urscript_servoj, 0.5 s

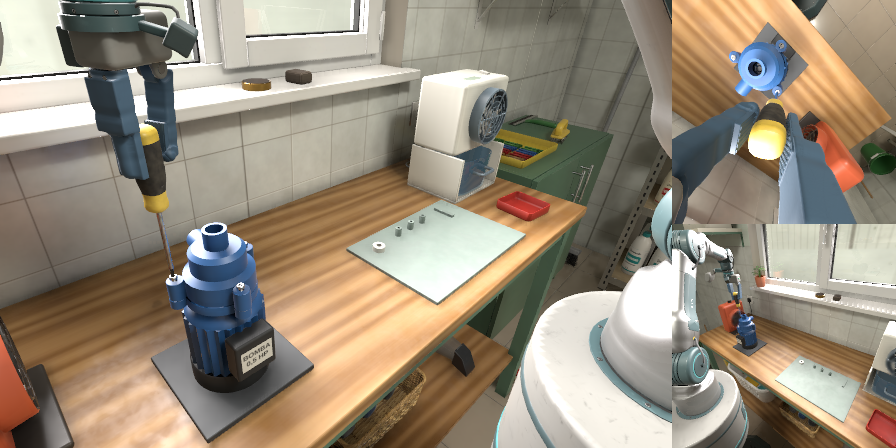R joints -61 31 74 0 74 12, 331 544 368, 1 1 -100, -76 65 0, 29. Torso joints 271. Base. Camera -127 487 539, 81 -31 -50, -35 -94 3
servoj([-1.0678, 0.5401, 1.2869, -0.0057, 1.2999, 0.2089])
rq_move(173)
set_torso([0.271])
set_base([0.000, 0.000, 0.0000])

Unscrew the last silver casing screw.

servoj([-1.0697, 0.5241, 1.3144, -0.0053, 1.2878, -0.1604])
rq_move(255)
set_base([0.000, 0.000, -0.0001])
